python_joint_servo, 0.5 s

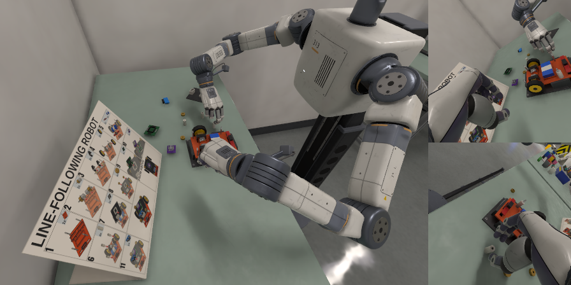R joints 50 47 -59 107 94 -74 -53, 443 -124 57, 0 0 -100, -21 98 0, 30, tips 15 25 124, 24 69 125, 7 69 126, -10 41 66, -21 39 59. L joints 33 40 -10 103 89 -82 -38, 537 210 188, 13 -31 -94, -36 87 -34, 11, tips 15 -29 124, 15 -66 126, 6 -43 74, -10 -40 65, -21 -39 59. Torso joints 721. Base. Camera 646 549 657, -20 -65 -73, -97 25 4
right.servo_j([0.877, 0.813, -1.031, 1.863, 1.640, -1.290, -0.928])
right.gripper.move(0.030)
right.move_thumb(0.015, 0.025, 0.124)
right.move_index(0.024, 0.069, 0.125)
right.move_middle(0.007, 0.069, 0.126)
right.move_ring(-0.010, 0.041, 0.066)
right.move_little(-0.021, 0.039, 0.059)
left.servo_j([0.573, 0.699, -0.167, 1.797, 1.552, -1.432, -0.668])
left.gripper.move(0.011)
left.move_thumb(0.015, -0.029, 0.124)
left.move_index(0.015, -0.066, 0.126)
left.move_middle(0.006, -0.043, 0.074)
left.move_ring(-0.010, -0.040, 0.065)
left.move_little(-0.021, -0.039, 0.059)
torso.move(0.721)
base.move(0.000, 0.000, 0.000)

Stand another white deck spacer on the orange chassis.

right.servo_j([0.854, 0.809, -1.073, 1.830, 1.621, -1.240, -0.971])
right.gripper.move(0.012)
right.move_thumb(0.015, 0.032, 0.124)
right.move_index(0.024, 0.059, 0.125)
right.move_middle(0.007, 0.057, 0.126)
right.move_ring(-0.010, 0.040, 0.065)
right.move_little(-0.021, 0.039, 0.060)
left.move_middle(0.006, -0.043, 0.075)
left.move_ring(-0.010, -0.040, 0.066)
left.move_little(-0.021, -0.040, 0.059)
